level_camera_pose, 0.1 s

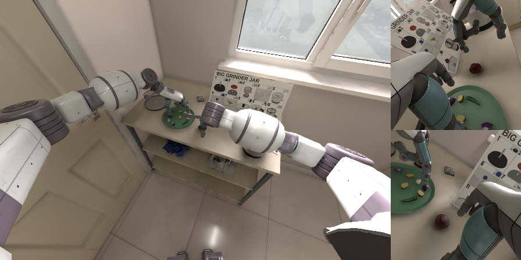R 53 615 521, -9 100 3, 24 -1 97, 61, tips 22 3 153, 21 113 155, 8 54 93. L -102 612 637, 9 100 -1, -99 9 -9, 61, tips 21 -2 154, 22 -114 154, 8 -55 93. Base. Camera 1523, 0 78 63, 100 0 0
R513654380491600503524499597061t500500500i500500500m500500500 L474653409509600499401509491061t500500500i500500500m500500500 B500500500

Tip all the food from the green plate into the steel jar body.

R504658391492600504545500589061t500500501m500499500 L465656419509600498409507459061t500500499m500500499
